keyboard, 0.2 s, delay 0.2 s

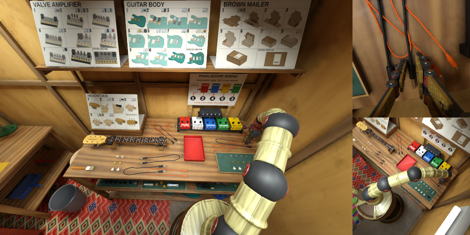R 602 881 584, 0 100 0, 21 0 98, 18. Base. Camera 901, 0 71 70, 100 0 0

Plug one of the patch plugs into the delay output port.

> r1 x18
